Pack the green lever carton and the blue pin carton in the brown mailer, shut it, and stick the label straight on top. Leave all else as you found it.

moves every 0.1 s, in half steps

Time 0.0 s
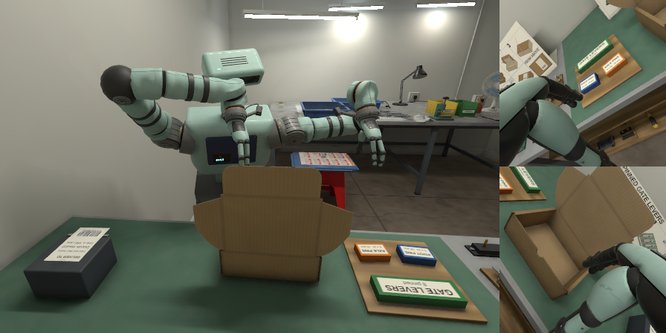C524 R496569409500600500514500401080t513490603i518589604m503590605e423516408 L590573423500600500486500599080t513510603i518411604m503410605e616564504

R499498502 L498496503
B499503498
B496513492
R499496504 B491525484
B488536477
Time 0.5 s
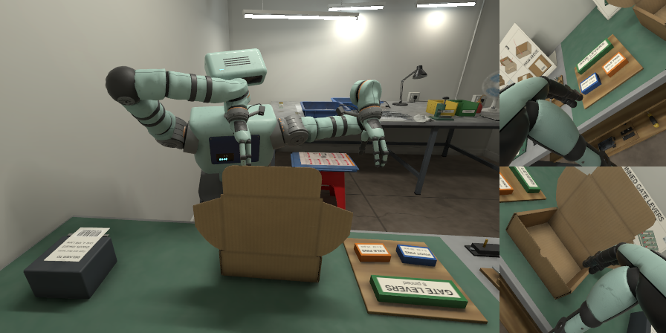C524 R499570411500600500510500401080t513490603i518589604m503590605e426516412 L593572422500600500490500599080t513510603i518411604m503410605e621564503

B485546472
B483553468
R503498500 B481557464
L498498499 B481559463
B482558464
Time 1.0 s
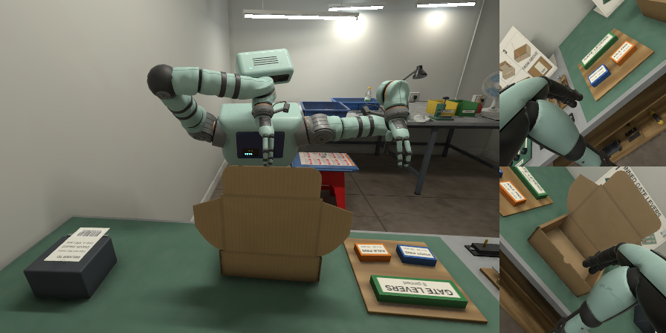C524 R516569422500600500497500400080t513490603i518589604m503590605e442516432 L611573421500600500503500600080t513510603i518411604m503410605e647564498

B483554467
B485546471
B488537477
B491526484
B495513492
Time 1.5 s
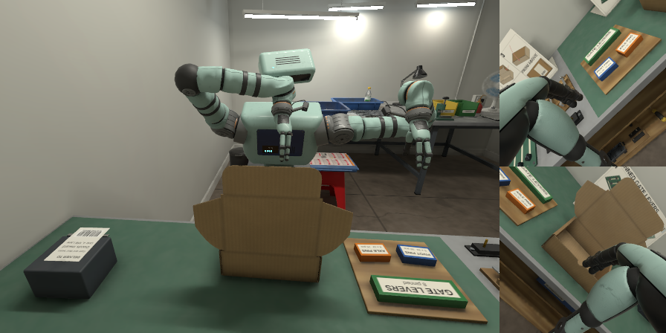C524 R529569428500600500488500401080t513490603i518589604m503590605e455516446 L622573419500600500511500599080t513510603i518411604m503410605e667564490

hold
hold
hold
hold
hold
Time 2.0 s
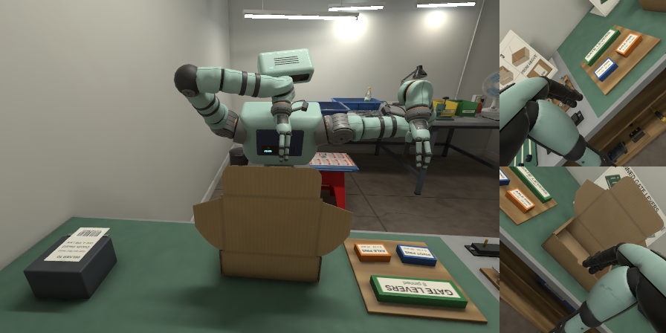C524 R528569428500600500488500401080t513490603i518589604m503590605e457516446 L622573419500600500512500599080t513510603i518411604m503410605e668564491

Le500508490
Le499522477
Le499528470
Le495534469
Le494536467
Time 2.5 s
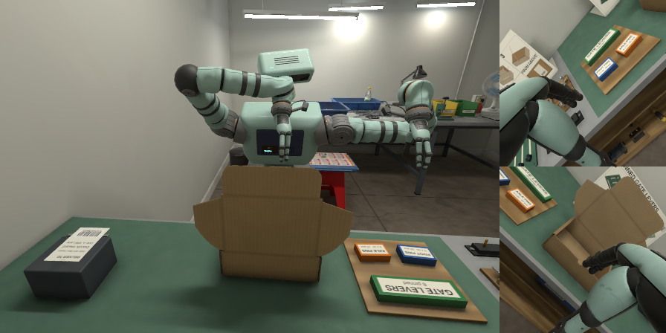C524 R528569428500600500488500401080t513490603i518589604m503590605e457516446 L622573418500600500511500599080t513510603i518411604m503410605e667570485

Le493534465
R498498503501502498500t500503501i500497501m500497500 L497498500t500497501i500503501m500503500e491530464
R496496499509506491500t500509501i500491501m500491500 L489500487t500492501i500509501m500509500e493514468
R495492497518514481500t500512501i500489501m500488500 L481504469t500495501i500505501m500501500
R494490495532528466500t500506500i500495500m500490500 L470512442t500486503i500508502m500505501
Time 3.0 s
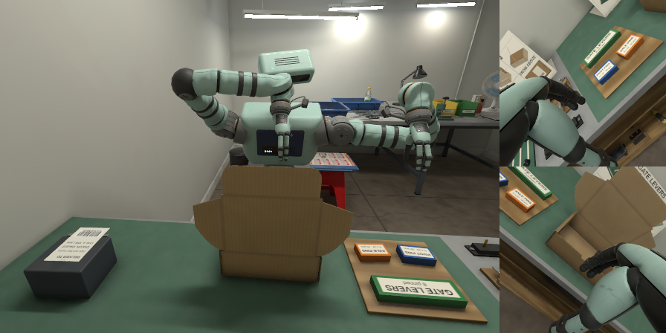C524 R528569428507600507483508402070t513498605i518580606m503581605e454519445 L620574415500600500512500599075t513504605i518418606m503416605e666575477

R492488494543538454500t500504500i500497500m500495500 L461518418t500498500i500501500m500503500e487464449
R490488490551542450500t500505500i500497500 L453522405t500498499i500502499e483458441
R491488489555544448500t501520500i500487500m500494500 L452522402m500504500
R491488489557546448500t500502500i500499500m500499500 L456524400t500500499m500501500e468488421
R493486490559544449500t500496500i500502500 L456522400t500482501i500512501m500508500e453538397
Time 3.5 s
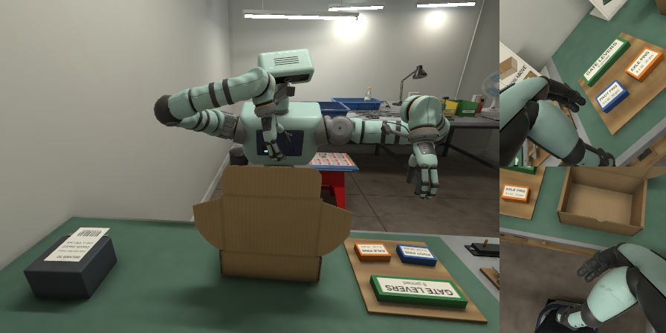C524 R528565426564568537465568436051t513510605i518573606m503574605e440538441 L607581387500600502511498599066t513499605i518421605m504420606e660564461

R493488490561542450500 L450524398496500502500t500499500i500501500m500502500e439558390
R493488490564540452500 L450524398e429556397
R491488489565538453500 L449524399t500508499e419558407
R491486489567536455500 L449524399i500498500e413550418
R491484489570534454500 L451524401e410536426
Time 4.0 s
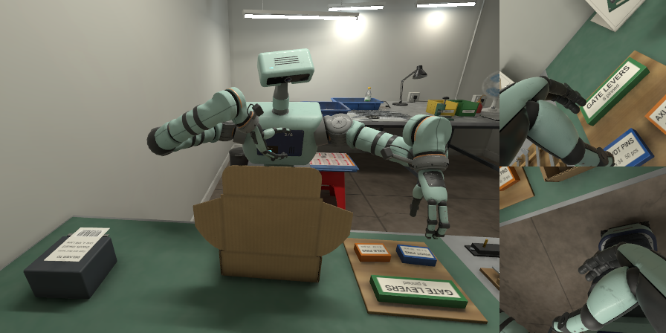C524 R527560422595508530492600500059t513503605i518575606m503575605e430562441 L594588358499600502511498599064t513499605i518422605m504422606e641577434

R492484487570532454500 L451524403
R490484486571528455500 L457522412
R489480487574524455500 L465518428
R491480489574520455500 L477510456
R489478487574518455500 L490504480
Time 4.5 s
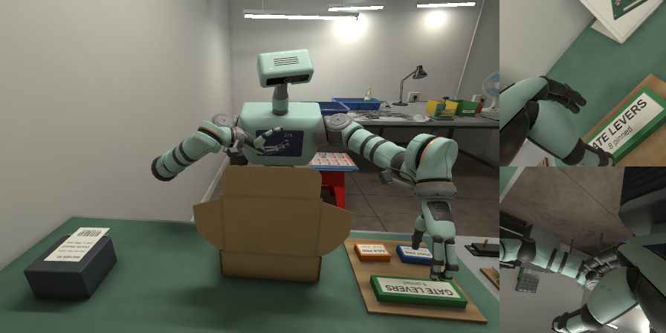C524 R524554415591459493537571560059t513503605i518575606m503575605e428587447 L585593339500600501511499599064t513499605i518422606m504422606e621579422

R488478486574514455500
R486478485574512452500
R484476484573508454500 L499498502
R484478484565506458500
R490484490548504468500
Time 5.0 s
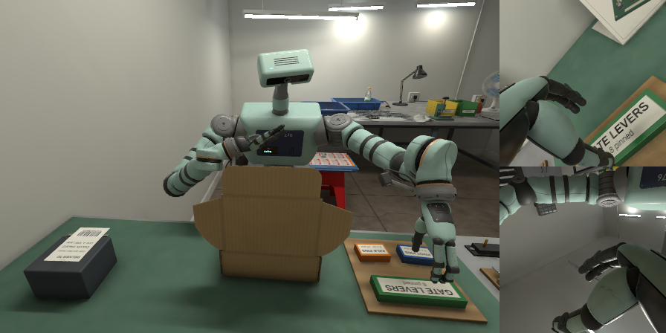C524 R519548409568445451560502580059t513503605i518575606m503575605e432608455 L585594338500600500511500599064t513499605i518422606m504422606e620579421

R494488498528502478500
R499492502513500489500
R500496503
hold
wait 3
R501494506 L499494504
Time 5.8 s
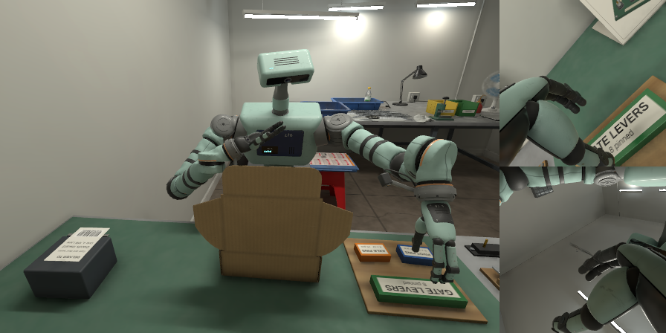C524 R518547408564445446560491580059t513503605i518575606m503575605e434612457 L585594338500600500511500599064t513499605i518422606m504422606e620579421

R501492506 L501492506
R501494506
hold
hold
L499510502
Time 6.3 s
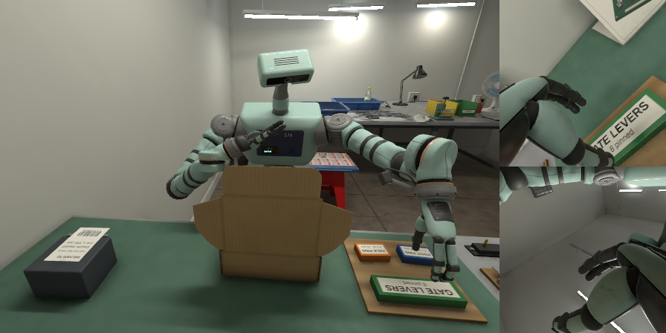C524 R518547409564445446560491580059t513503605i518575606m503575605e434612457 L585593339500600500511500599064t513499605i518422606m504422606e621579422

L498526503
L496544502
L497558500
L497556500
L498546503
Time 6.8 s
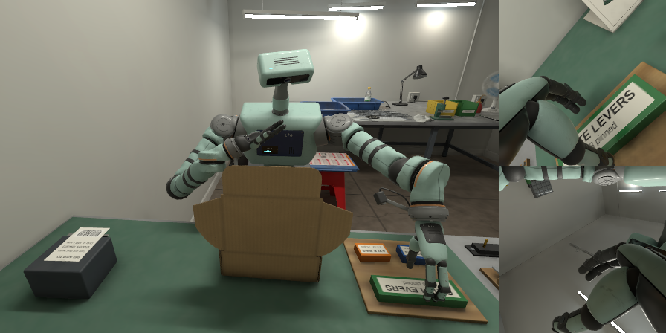C524 R518547409564445446560491580059t513503605i518575606m503575605e434612457 L584605338500600500511500599064t513499605i518422606m504422606e621585423

L499532504
L500518503
hold
L498500503
Lt500497500i500502500m500502500
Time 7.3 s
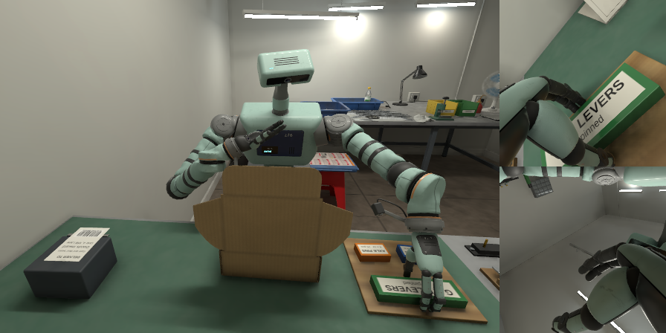C524 R518547409564445446560491580059t513503605i518575606m503575605e434612457 L584612338500600500511500599064t513499605i518422606m504422606e621588424

Lt500495500i500504500m500505500
Lt500495500i500504500
Lt500495500i500504500m500505500
Lt500495500i500504500m500505500
Lt500496500i500504500m500505500
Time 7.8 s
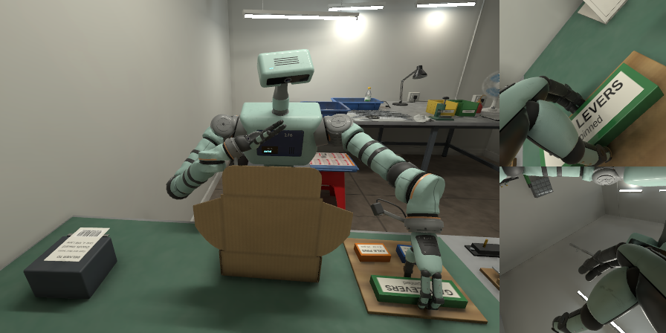C524 R518547409564445446560491580059t513503605i518575606m503575605e434612457 L584612338500600500511500599052t513493605i518427605m504429606e621588424

Lt500496500i500504500m500505500
Lt500496500i500504500m500500499
L500496503t500501500i500505500
Lt500497500i500502500m500502500
Lt500489499i500506499m500506499
Lt501480497i500511499m500508499
Lt501479496i500513498
Lt501478496i499514498m500509498
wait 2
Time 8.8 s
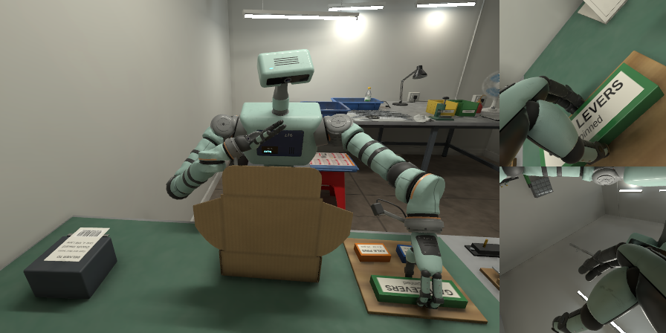C524 R518547409564445446560491580059t513503605i518575606m503575605e434612457 L584612338500600500511500599045t513489604i517432605m503432605e622588424

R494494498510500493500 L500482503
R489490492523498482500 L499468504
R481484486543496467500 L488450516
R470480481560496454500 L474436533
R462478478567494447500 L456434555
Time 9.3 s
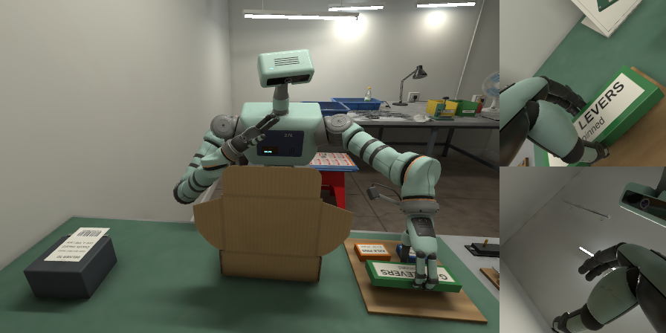C524 R513544403551453428548447570059t513503605i518575606m503575605e439619460 L581602343500600500511500599045t513489605i517432605m503432605e622585424

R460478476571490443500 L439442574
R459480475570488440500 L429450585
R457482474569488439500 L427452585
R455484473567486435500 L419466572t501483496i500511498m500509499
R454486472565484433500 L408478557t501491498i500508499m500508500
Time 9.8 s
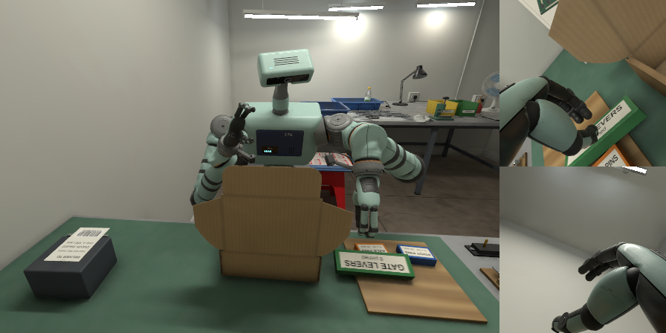C524 R501540395542480412495402520059t513503605i518575606m503575605e453629464 L560591363500600499511501599009t514467600i517448603m504443603e621581422

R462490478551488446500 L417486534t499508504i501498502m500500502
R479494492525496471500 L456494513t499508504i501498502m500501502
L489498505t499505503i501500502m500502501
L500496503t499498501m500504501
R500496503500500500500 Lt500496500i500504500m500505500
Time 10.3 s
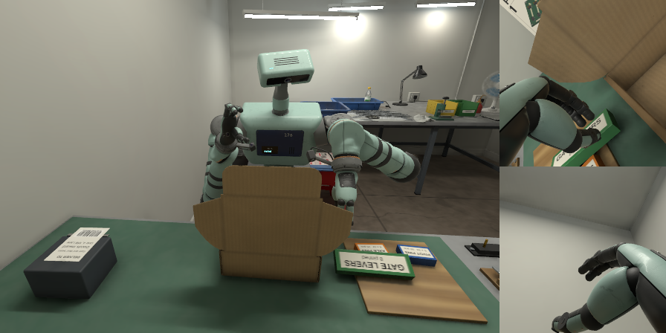C524 R497540393543487410477403503059t513503605i518575606m503575605e463631463 L552590366500600500511500599011t513471604i518448606m504447606e615578419

Lt500496500i500506500m500505500
Lt500496500m500506500
Lt500496500i500506500m500505500
Lt500499500m500501500
R496496499505498494500 L504496501t500509500i500492500m500493500
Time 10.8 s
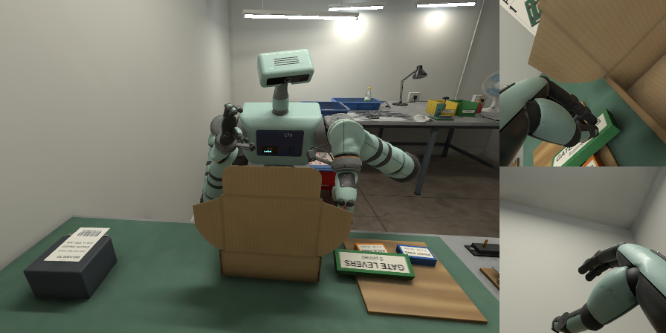C524 R497540393543487411476403502059t513503605i518575606m503575605e463631463 L552590366500600500511500599000t513467604i518456606m504453605e615578419

R488496496513496485500 L510498500503500500500t500515500i500484500m500487500
R479494492528492468500e525496489 L521498495508500499500t500519500i500480500m500484500
R466494486542486452500e521486478 L533500489511500498500t500519500i500481500m500482500
R457496481550484440500e511478468 L538500485511500498500t500518500i500482500m500482500
R455498480552484434500e502470462 L540502485513500499500
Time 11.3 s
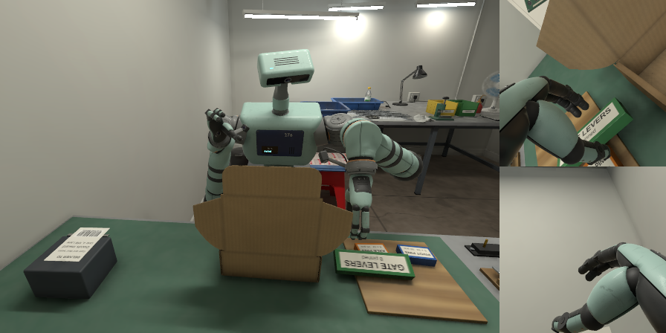C524 R489540389551498414442426467059t513503605i518575606m503575605e467628458 L560591363501600509511491599054t513493605i518427606m503427606e617577420

R454502482553486430500e496466460 L537502482514500498500
R453504486553486430500e490462459 L531504481516502499500
R455506490548486433500e485462462 L521508478516502499500
R460506491543490440500e482464467 L513510475517502497500t500501500
R472504495532494459500e482470477 L507512473517502497500
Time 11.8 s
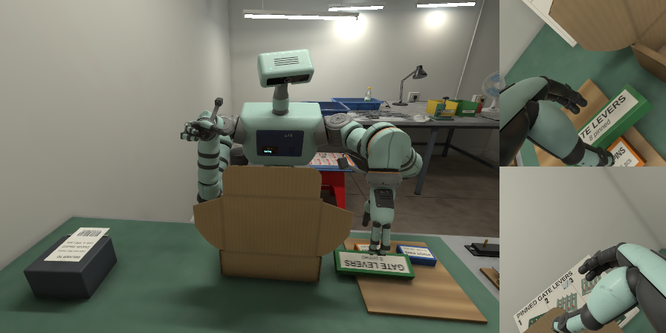C524 R478542385561500421421491439059t513503605i518575606m503575605e464618449 L567594356503597525513475596062t513498605i518424606m503424606e615576419

R484500498519496477500e484482488 L505512472517502497500
Re491492496 L506512475517502497500
R498496503502500497500 L506510475516502499500
L504508481511500498500
L503504490507500497500
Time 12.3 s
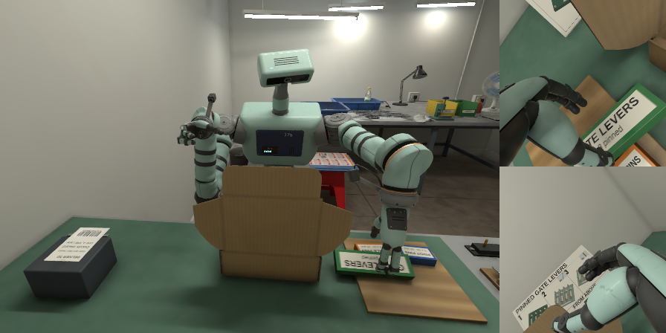C524 R476543384562500422422500438059t513503605i518575606m503575605e462616447 L568597350504592539513461591062t513498605i518423606m503423606e604572416

L502500497
L502496501500500500500
L499496504
hold
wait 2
R499496502
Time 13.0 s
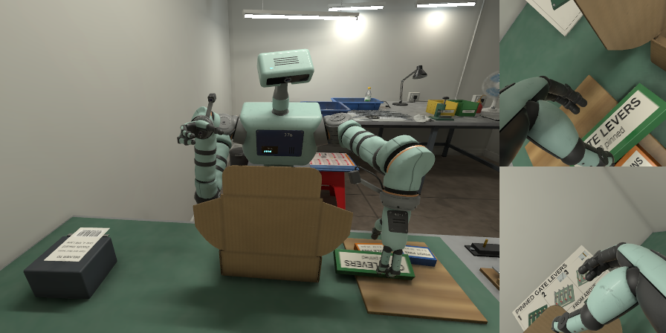C524 R476543384562500422422500438059t513503605i518575606m503575605e462616447 L568598349505592540513460591062t513498605i518423606m503423606e602571415

R497496500
hold
hold
L502512511
L503528517500500497500
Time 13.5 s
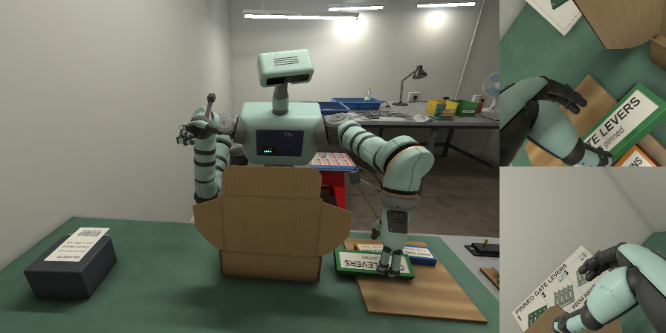C524 R476543384562500422422500438059t513503605i518575606m503575605e462616447 L568599350505592540513460591062t513498605i518423606m503423606e603572415

L505538521
L504540522501498498500
L503532520501498498500
L501518513
L500506507
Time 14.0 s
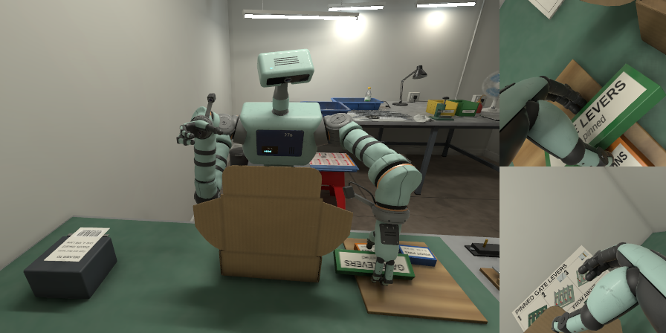C524 R476543384562500422422500438059t513503605i518575606m503575605e462616447 L569609354507591540512460591062t513498605i518423606m503423606e608579417

hold
Lt500498500m500503500
L500498503t500495500i500502500m500505500
hold
Lt500496500i500503500m500505500
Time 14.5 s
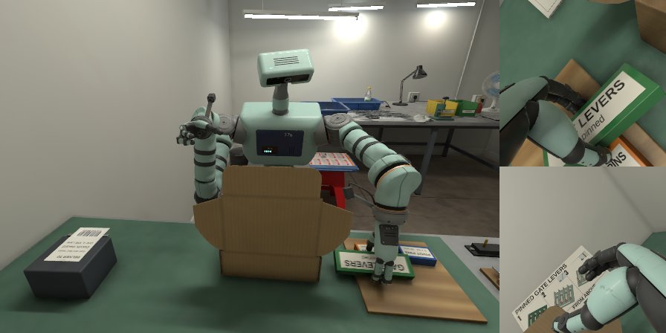C524 R476543384562500422422500438059t513503605i518575606m503575605e462616447 L569609354506591540512459591055t513494605i518425606m504428606e608579418

Lt500496500m500505500
Lt500496500i500503500m500505500
Lt500496500m500500499
Lt500496500i500502500
Lt500501500i500503500
hold
Li500503500
Li500503500m500500501
Lt500497500i500500499m500501501
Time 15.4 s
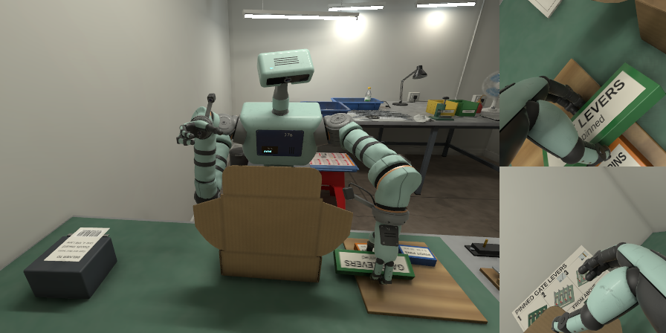C524 R476543384562500422422500438059t513503605i518575606m503575605e462616447 L569609354506591540512459591049t513492605i518430606m504429606e608579418

Lt500488499i499505499m500504500
Lt501481497i499510499m500506499
Lt501480497i499512499m500507499
Lt501479496i500515498m500509498
Lm500510498
Lm500509498
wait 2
L501486506496500502500
L500474510490498503500
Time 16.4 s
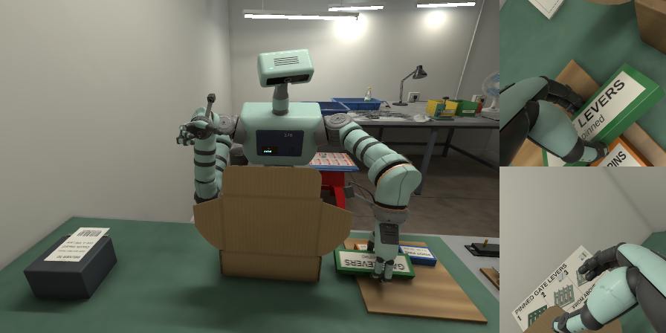C524 R476543384562500422422500438059t513503605i518575606m503575605e462616447 L569608354505592538512461591044t513488605i518431605m503431605e609579418

L498458516482498502500
L494444523475498504500
L486434534469498505500
L479436544468498504500
L467446545468500504500
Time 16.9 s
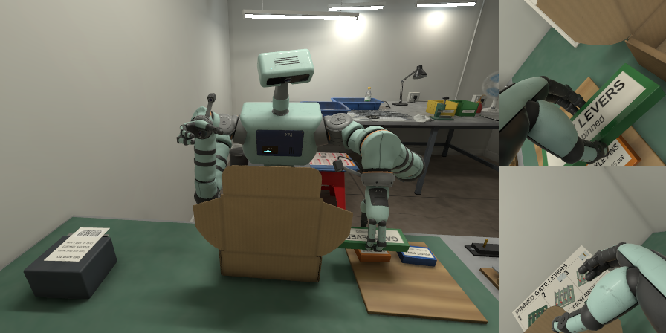C524 R476543384562500422422500438059t513503605i518575606m503575605e462616447 L566594361502599512511488599044t513488605i518431605m503431605e620578421

L454456541472500505500
L435470529482500502500
L414484520492500501500e443502476
L401492515e424504472
L396496511
